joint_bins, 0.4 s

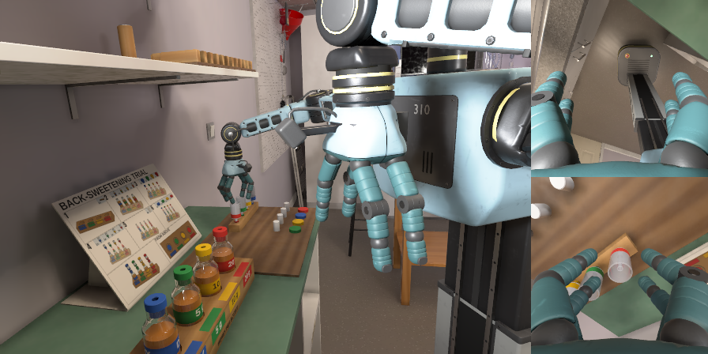R joints 79 100 -92 87 -87 77 143, 334 -609 133, 0 0 -100, 92 40 0, 47, tips 19 -32 132, 19 31 131, -19 31 131, -19 -32 131. L joints 114 64 -87 131 -65 101 -20, 331 200 331, 0 0 -100, 0 -100 0, 112, tips 19 66 131, 19 -66 131, -19 -66 131, -19 66 131. Torso joints 831. Base. Camera 517 514 485, -24 -94 -25, -96 26 -6

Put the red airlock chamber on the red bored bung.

121 123 119 124 130 112 128 107 128 128 128 128 128 128 128 128 128 128 128 128 128 128 128 128 128 128 128 255 128 128 128 128 128 128 128 128 128 128 128 128 128 128 128 128
